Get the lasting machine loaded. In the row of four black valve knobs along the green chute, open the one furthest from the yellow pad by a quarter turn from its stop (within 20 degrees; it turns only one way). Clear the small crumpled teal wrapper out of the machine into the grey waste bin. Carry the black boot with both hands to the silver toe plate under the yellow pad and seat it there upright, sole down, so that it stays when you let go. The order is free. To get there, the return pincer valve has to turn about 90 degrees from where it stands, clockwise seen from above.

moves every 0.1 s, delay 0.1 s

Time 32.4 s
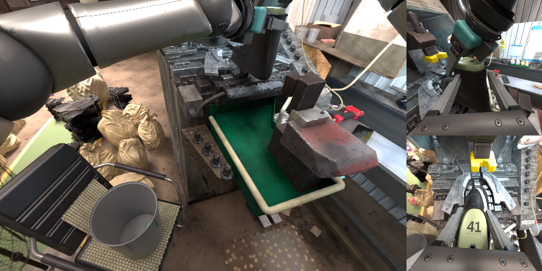C542 R539527396488574566598500518055e577516305 L541526375565522573575499434064e451518288

R506500519503498501500 L508506521500498500500
R503503512 L504509514
R501505505 L502510508
R499506501 L500511504
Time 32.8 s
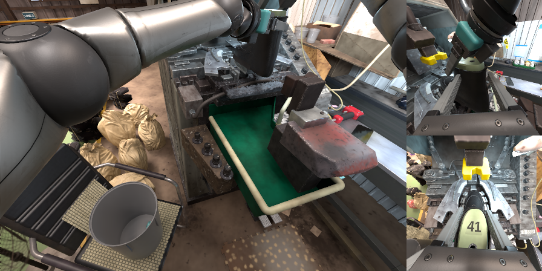C542 R542529406486572568598500520055e573517308 L546528384563522575577499436063e465520288

R498505499 L499509502
R498503498 L499506501
L499504501
hold
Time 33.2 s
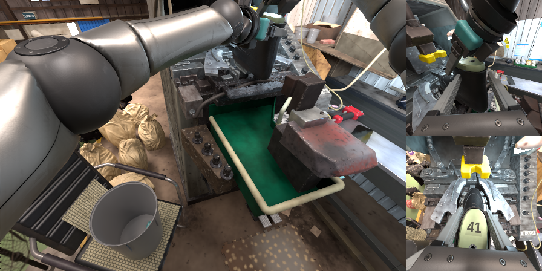C542 R543531407486571569598499521054e573518308 L546531385563522575577500436063e466522288

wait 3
R498500498499500501500
L499503501499500499517
hold
hold
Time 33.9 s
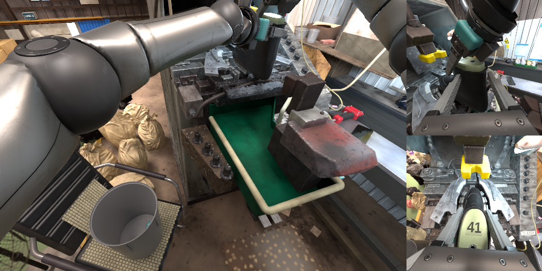C542 R543531407486572568598499521054e573518308 L546531386563521575577500436067e466522288

L500500499499500500500
L499500499
hold
R498499501 L498499498
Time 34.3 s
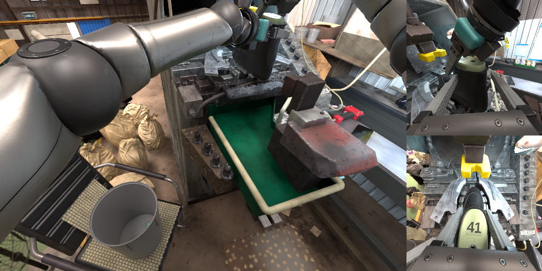C542 R542532406487572569598499521055e573518308 L546532385563522575577499436080e466523288

R498499502499498502500 L496497495
R498499505499497502500 L492496491
R497500509500496502500 L487495486e471489501
R496500512500496501500 L483495480499500501500
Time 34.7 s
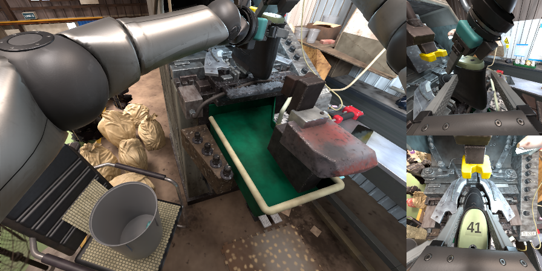C542 R542531407485572568597499523055e572517309 L544531384563522575577499436080e461521288

R497500514500496501500 L478494475497499502500
R497501514500495501500 L475495470495498503500
R497501514500495501500 L471495467494497505500
R497502512500496500500 L470497465492496506500
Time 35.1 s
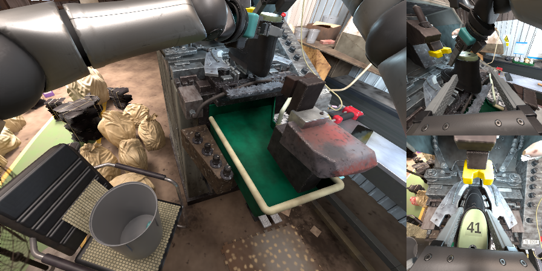C542 R541531413480572567596500529055e565516311 L535529373561526575578499437080e445517287

R497502509500497500500 L470498466492496506500
R498503506 L475499470493497505500
L482500479494498504500
L490500488
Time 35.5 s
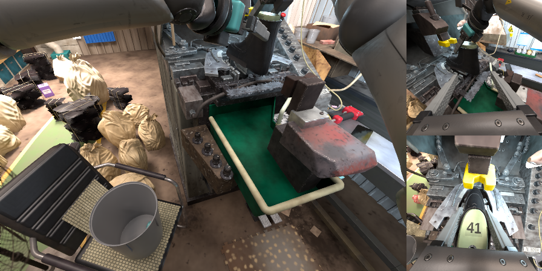C542 R540531416477572566594499533055e555512313 L523527359554538575582499442080e431510282

L496500495
hold
hold
hold
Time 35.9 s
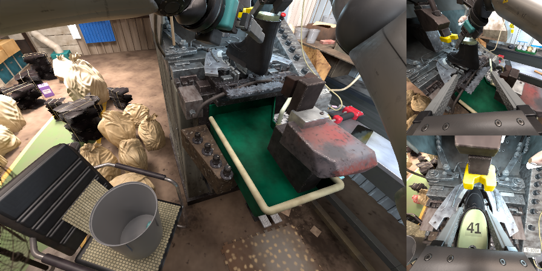C542 R540531416477572566594499533055e554512313 L520527356552541575582499443080e428508280

hold
hold
L501501501
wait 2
L500500501
hold
R500498500500500500500
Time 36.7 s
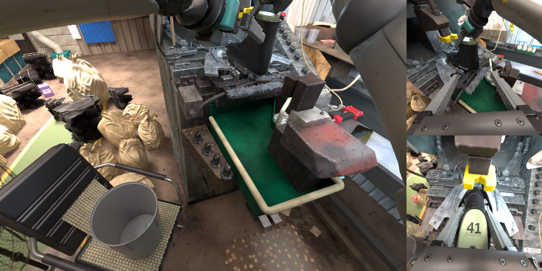C542 R540531416477572566594499533055e554512313 L520527356552541574582499443080e429508280

hold
hold
hold
R500498499
hold
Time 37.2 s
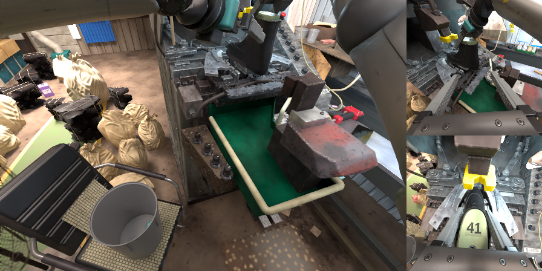C542 R540531416477572566594499533055e554512313 L520527356553541574582499443080e429508280

hold
hold
hold
R500500500500500500519
hold
